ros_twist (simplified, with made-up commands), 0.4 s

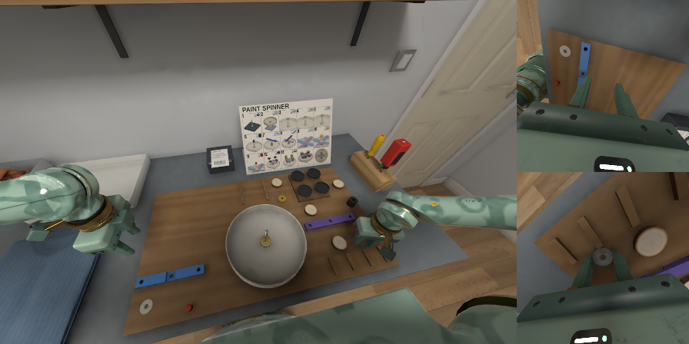R 271 -402 24, -1 0 -100, 34 94 0, 34. L 356 263 169, 0 -1 -100, 100 -1 0, 42. Base. Head -12 47. Camera 128 -16 603, 67 -14 -73, -20 -98 0

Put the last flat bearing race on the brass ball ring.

right_twist: {linear: {x: 0.013, y: 0.074, z: 0.092}, angular: {x: 0.00, y: 0.00, z: 0.00}}
right_gripper: {position: 0.025}
left_twist: {linear: {x: 0.000, y: 0.000, z: 0.000}, angular: {x: 0.00, y: 0.00, z: 0.00}}
left_gripper: {position: 0.042}
cmd_vel: {linear: {x: 0.000, y: 0.000}, angular: {z: 0.000}}
head: {pan: 0.00, tilt: 0.00}
